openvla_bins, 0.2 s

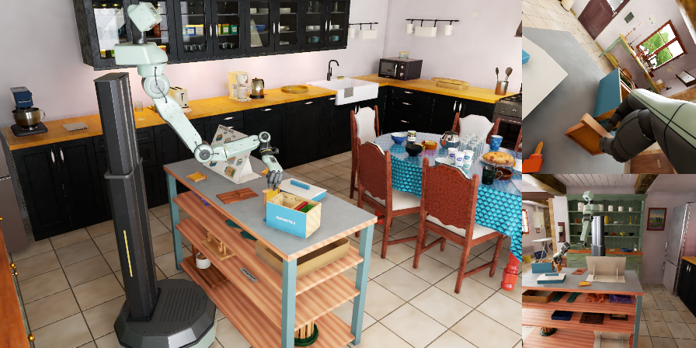R 60 67 2132, -18 96 21, 58 27 -77, 3, tips 20 41 148, 22 72 149, 8 53 77, -13 50 68. Base. Camera 1007, -1 -92 -39

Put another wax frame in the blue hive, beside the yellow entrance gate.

128 104 107 131 117 126 0 128 128 128 128 128 128 128 128 128 128 128 128 128 128 128
